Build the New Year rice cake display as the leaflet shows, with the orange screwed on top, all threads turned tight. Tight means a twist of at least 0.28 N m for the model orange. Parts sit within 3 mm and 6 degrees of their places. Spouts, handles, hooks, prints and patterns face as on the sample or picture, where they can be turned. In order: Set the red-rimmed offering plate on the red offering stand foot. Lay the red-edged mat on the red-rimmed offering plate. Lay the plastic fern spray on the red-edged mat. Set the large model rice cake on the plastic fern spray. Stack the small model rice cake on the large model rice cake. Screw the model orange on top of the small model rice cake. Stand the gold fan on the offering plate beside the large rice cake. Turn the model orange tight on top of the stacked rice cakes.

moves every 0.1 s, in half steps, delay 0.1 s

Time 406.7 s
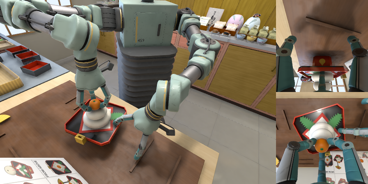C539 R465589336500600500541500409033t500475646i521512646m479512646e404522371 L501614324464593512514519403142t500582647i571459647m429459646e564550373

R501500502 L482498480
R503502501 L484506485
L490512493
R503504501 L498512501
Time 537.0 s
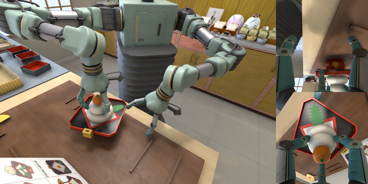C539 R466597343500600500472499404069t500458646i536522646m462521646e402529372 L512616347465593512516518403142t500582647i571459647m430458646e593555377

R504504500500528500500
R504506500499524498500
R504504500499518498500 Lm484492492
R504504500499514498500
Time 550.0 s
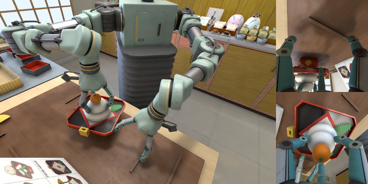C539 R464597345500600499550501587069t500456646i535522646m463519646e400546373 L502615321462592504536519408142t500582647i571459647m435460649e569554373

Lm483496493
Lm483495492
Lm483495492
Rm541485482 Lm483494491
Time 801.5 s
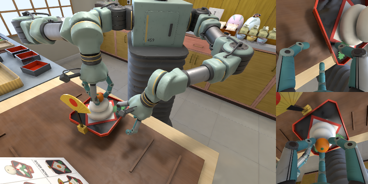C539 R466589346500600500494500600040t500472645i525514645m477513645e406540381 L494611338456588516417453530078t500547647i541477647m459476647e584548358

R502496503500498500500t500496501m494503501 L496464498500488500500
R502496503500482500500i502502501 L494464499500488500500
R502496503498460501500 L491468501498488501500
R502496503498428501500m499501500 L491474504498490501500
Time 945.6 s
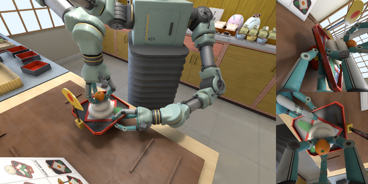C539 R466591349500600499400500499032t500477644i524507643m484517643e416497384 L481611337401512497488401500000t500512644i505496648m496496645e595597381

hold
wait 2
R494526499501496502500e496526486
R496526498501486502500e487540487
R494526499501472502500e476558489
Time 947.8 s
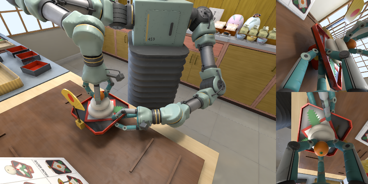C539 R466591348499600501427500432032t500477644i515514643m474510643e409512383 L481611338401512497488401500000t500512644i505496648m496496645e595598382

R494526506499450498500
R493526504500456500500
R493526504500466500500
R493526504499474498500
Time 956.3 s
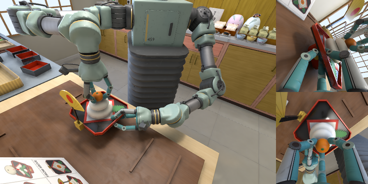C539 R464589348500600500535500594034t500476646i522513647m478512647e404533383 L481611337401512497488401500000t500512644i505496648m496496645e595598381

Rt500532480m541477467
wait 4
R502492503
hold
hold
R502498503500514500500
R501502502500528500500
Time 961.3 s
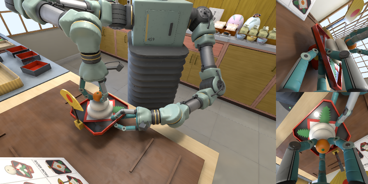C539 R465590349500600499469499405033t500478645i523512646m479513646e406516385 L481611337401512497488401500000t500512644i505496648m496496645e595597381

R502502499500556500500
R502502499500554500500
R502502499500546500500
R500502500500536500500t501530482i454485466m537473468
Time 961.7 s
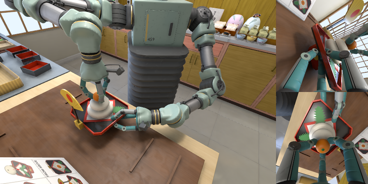C539 R465590349500600499444500417033t500478645i523511646m480514646e406515385 L481611337401512497488401500000t500512644i505496648m496496645e595597381

R500502500500528500500
R499502498500522500500
R499502498500522500500
R499502498500522500500
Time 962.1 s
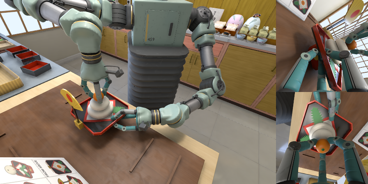C539 R465590349500600500432500426032t500478645i523511646m480514646e407513385 L481611337401512497488401500000t500512644i506496648m497496645e595597381

R499502498500522500500
R499502498500520500500t501530482i453486465m537473468
R499502498500520500500
R499502498498522501500
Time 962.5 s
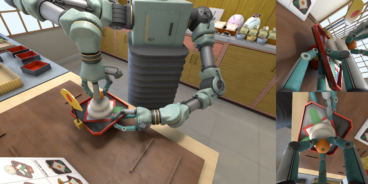C539 R465590349500600500426500433032t500477645i524511646m481514645e407513385 L481611337401512497488401500000t500512644i506496648m497496645e595597381

R499502498498524501500t501530482i452488465m535471468
R499502498498522501500
R501498502500498500500 L501496502500500500500
hold
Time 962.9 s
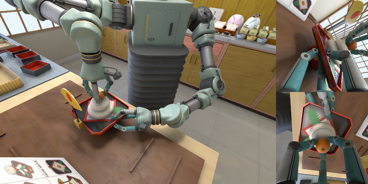C539 R465590349501600499420500440033t500477645i525509646m482515645e407512385 L481611336401512497488401500000t500512644i506496648m497496645e595597381

Rt501530483i450490465m533469469
Rt501530482
Rt501530482
R502496503500500500500t501530482
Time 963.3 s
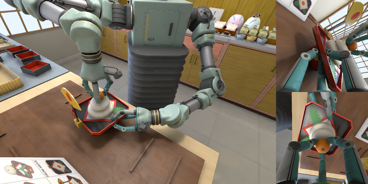C539 R465590349501600500424500436032t500477645i524511646m481513645e407513385 L480611336401512497488401500000t500512644i506496648m497496645e595597381

Rt501530482i451489464
Rt501530482
Rt501530482
Rt501528485i454486466m535475472
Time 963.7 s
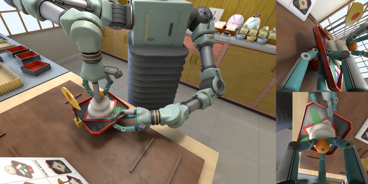C539 R466590349501600500424501435033t500477645i522512646m479512646e407513385 L480611336401512497488401500000t500512644i506496648m497496645e595597381

R500498500t501513494i479491490m518487491
R499496498499504503500t500499500i501499500m501501500
Rt500498500i502500500m500501500
R501496497499500503500t500498500i502502500m499502500
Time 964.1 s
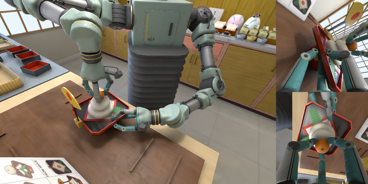C539 R465590349500600500424500435036t500474646i524512646m478513646e407512385 L480611337401512497488401500000t500512644i506496648m497496645e595597381

R501496497500498500500t500498500i502503500m498502500
R501496497500496500500t500492500i507505500m492505500
R502494499500496500500t500490500i506504500m492505500
R503494501501496502500t500492500i504503500m494503500
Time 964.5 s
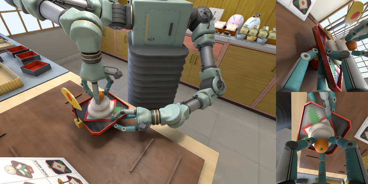C539 R465589348500600500424500435048t500468646i529515647m473516646e407512384 L481611337401512497488401500000t500512644i506496648m497496645e595597381

Rt500497500
hold
Rt500501500i500501500
hold
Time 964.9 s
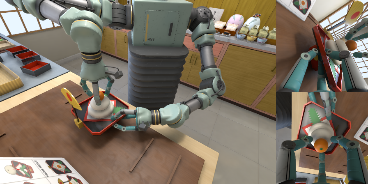C539 R465589348499600500425500433056t500464646i531518647m469518646e408512384 L481611336401512497488401500000t500511644i506496648m497496645e595597381

hold
hold
hold
R501500502 L502498503
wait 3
R502498503500480500500i499499500m501499500
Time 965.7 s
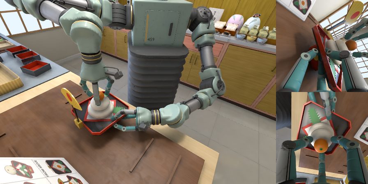C539 R465589348499600500425500433056t500464646i531518647m469518646e408512384 L481611337401512497488401500000t500512644i506496648m497496645e595597381

R502498503500456500500t500503500i496497499m504497499
R502498503500424500500t500514496i481489493m518489493
R501496502500398500500t500502500i497498500m503498500
R501496502500382500500t500513496i484491494m516491494
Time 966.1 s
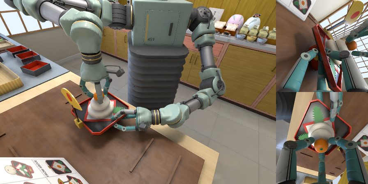C539 R465589348499600500445500417037t500471645i522513644m477512644e407513384 L481611337401512497488401500000t500512644i506496648m497496645e595597381

R502496503500374500500t500496502i507503503m494505503
R502498503500374500500i508503503m493505503
R502498503500372500500t500495502i511502503m492508503
R501498502498372501500t500498501i505501501m497503501
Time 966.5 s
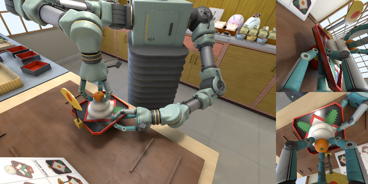C539 R465589348500600500510500401047t500468646i527516647m473515647e406518384 L481611337401512497488401500000t500512644i506496648m497496645e595597381

R501498502498372501500i500500499
R501498502501372502500t500501500m501499500
R501496502501376502500
R503496501501392502500i499500500
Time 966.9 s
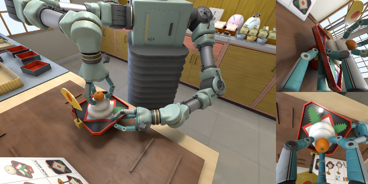C539 R465589348500600500573500432050t500467647i528516646m471517647e405522384 L481611337401512497488401500000t500512644i506496648m497496645e595597381

R504496502500414500500
R502498503500446500500
R502498503
hold
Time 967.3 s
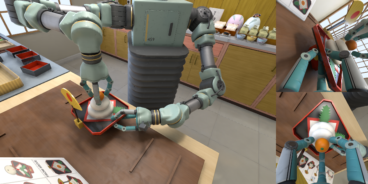C539 R465589348500600500596500471049t500468647i528516647m472516647e405525383 L481611337401512497488401500000t500512644i506496648m497496645e595597381

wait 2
R502498503
R503500505497500499500
R504504507
R503506505
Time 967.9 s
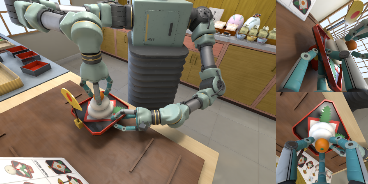C539 R465590348500600500596500473049t500468647i528516647m472516647e405525383 L481611337401512497488401500000t500512644i506496648m497496645e595597381

hold
R501502502
hold
hold
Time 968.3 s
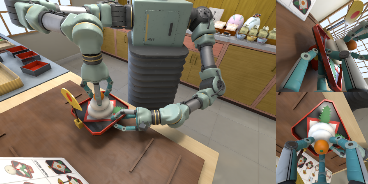C539 R466591349500600499596500473049t500468647i528516647m472516647e405526383 L481611337401512497488401500000t500512644i506496648m497496645e595597381

hold
Rt500505500i496498500m505497500
Rt500506500
Rt500506500i496497500m505497500
Rt500506500i496497500m506497500
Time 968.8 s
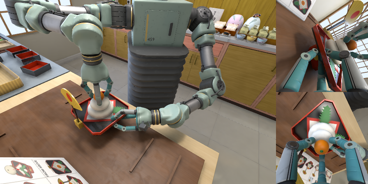C539 R465591348500600499596500473042t500472647i525515647m475515647e404526383 L481611337401512497488401500000t500512644i506496648m497496645e595597381

R502498503t500501499i496497500m501499499
Rt500504499i496498499m506497498
Rt500508497i493496497m509494496
Rt500509497i492495496m510494496
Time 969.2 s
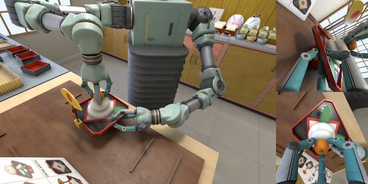C539 R465591349500600499596500473036t500474647i522513647m477513647e404526383 L481611337401512497488401500000t500512644i506496648m497496645e595597381

Rt500510496i491495496m511494495
Rt500510496i491495496m512493495
Rt500511496i490494496
Rt500512496i489493496m513492495
Rt500513495i488493495m514491494
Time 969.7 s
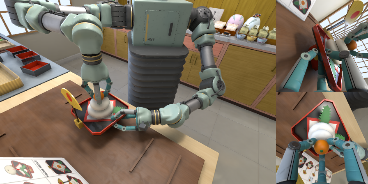C539 R465591349500600499596499473034t500475647i521512646m478513646e404526383 L481611337401512497488401500000t500511644i506496648m497496645e595597381

R501498502501500502500i487492494m516491493
Rt500514494i486492494m517490493
Rt500515494i485491493m518489492
Rt500516493i484490492m518489491
Rt500517493i483490492m519488491
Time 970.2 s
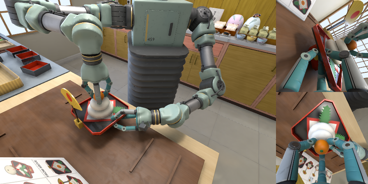C539 R465591348500600499596500473033t500475647i521512646m478513646e404526383 L481611337401512497488401500000t500511644i506496648m497496645e595597381

Rt500518492i482490491m520488490
Rt500519491i481489490m521487489
hold
Rt500520491i479488489m523486488
R502500503t500521490i478487488m524485487
R502502503
R502506503t500523489i476486486m526484485
R502510503
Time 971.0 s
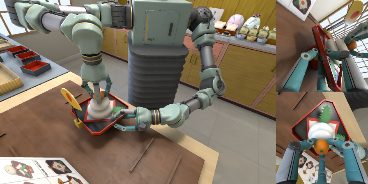C539 R465591349500600499596500473033t500475647i520511645m479513646e404526383 L481611337401512497488401500000t500511644i506496648m497495645e595597381

R501514502t500524488i475485485m527483484
R501518502t500525487i474485484m528483482
R501522502i473484483m530483481
R501524502t500526487i472484482m531482481
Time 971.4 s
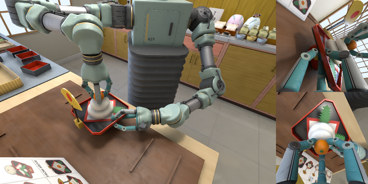C539 R466591349500600499596500473032t500476646i520511645m479513646e404527383 L481611337401512497488401500000t500511644i506496648m497495645e595597381

R501526502t500527486i471484481m531482480
R499526503i470483481m532481479
Rt500528485i469483480m533481478
hold
Rt500530484i468482478m534480476
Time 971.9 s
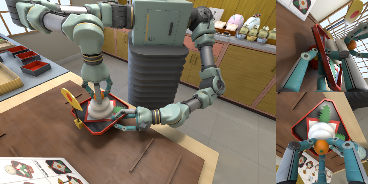C539 R466591348500600498596500473032t500475646i520511644m479512645e405527383 L481611337401512497488401500000t500511643i506496649m498495645e595597381

hold
Rt500531483i466481477m536479475
R499526503502506499500t500532482i466481475m536479473
R499526503502514499500i465481475m537478473
R499526506502524499500t500533481i464480474m537478472 Li461523459
R499526506502532499500t500534481i463480473m538477471
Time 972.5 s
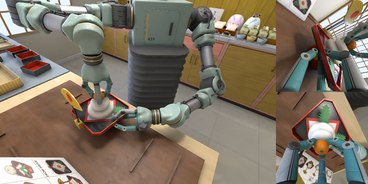C539 R466591348500600498596500471032t500476646i521511644m480513645e405527383 L481611337401512497488401500000t500511643i507496649m498495645e595597381

R499526506502538499500t500534480i462480472m538476470
R499526506502540499500
R500526504502542499500
R502526506502542499500
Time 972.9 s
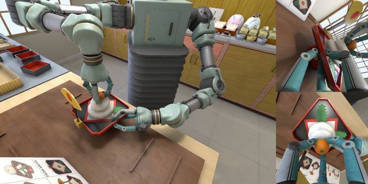C539 R466591348500600498589499455032t500476646i523508644m483515645e405526383 L481611337401512497488401500000t500511643i507496649m498495645e595597381

R502526506503538501500
R502526506502530499500
R502526506502524499500
R503524508500520500500
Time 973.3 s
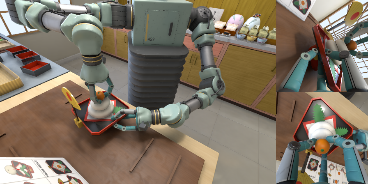C539 R465591348500600499579500439032t500476645i526506644m487517644e405525383 L481611337401512497488401500000t500511643i507496649m498495645e595597381

R503524508500518500500t500534480i456485471
R502524506500516500500
R502524506500516500500
R503524505500518500500
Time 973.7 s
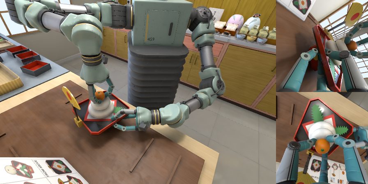C539 R465591348500600500574500433032t500476645i527505644m488518644e405524383 L481611337401512497488401500000t500511643i507496649m498495645e595597381

R503524505498518501500
R502524503498518501500
R502524503498518501500
R502524503498518501500
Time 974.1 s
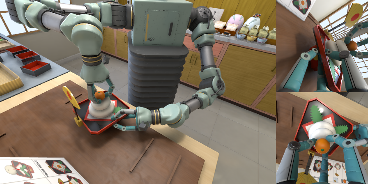C539 R465591348500600500569500428032t500476645i527504644m489518644e405524383 L481611337401512497488401500000t500511643i507496649m498495645e595597381

R502524503498518501500
R502524503497518499500
R502524503497518499500
R502524503497518499500
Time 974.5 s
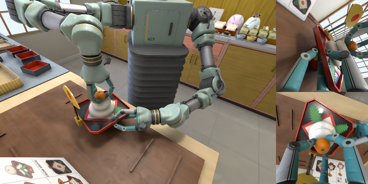C539 R465591348500600501564501423033t500476645i528503644m491518643e405524383 L481611337401512497488401500000t500511643i507496649m498495645e595597381

R501524502497518502500
R501524502497520502500
R501524502497520502500
R501524502496520500500
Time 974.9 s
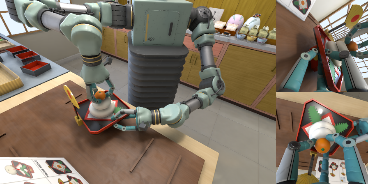C539 R465591348500600501558501419033t500477645i529502644m492519643e405523383 L481611337401512497488401500000t500511643i507496649m498495645e595597381

R501524502496518500500
R501524502496518500500 L501498502
R501524502497518502500
R501524502497520502500
